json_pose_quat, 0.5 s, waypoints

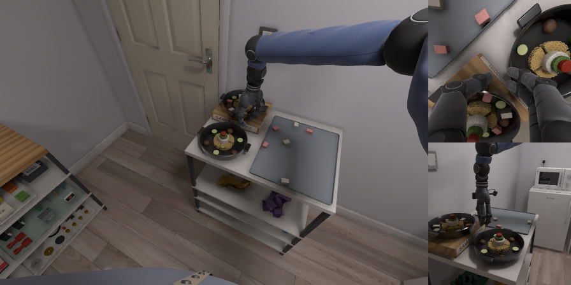R 876 103 97, 1 2 -100, -64 77 1, 26, tips 0 -25 177, 15 24 178, -15 24 178. Camera 134 23 740, 63 22 -75, 32 -95 0
{"arm": {"position": [0.876, 0.103, 0.097], "rotation": [0.006, -0.341, 0.940, 0.007], "gripper": 0.026, "thumb": [0.000, -0.025, 0.177], "index": [0.015, 0.024, 0.178], "middle": [-0.015, 0.024, 0.178]}}

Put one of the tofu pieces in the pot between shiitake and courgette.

{"arm": {"position": [0.960, -0.072, 0.092], "rotation": [0.002, -0.105, 0.994, 0.000], "gripper": 0.027, "thumb": [0.000, -0.024, 0.177], "middle": [-0.015, 0.024, 0.179]}}
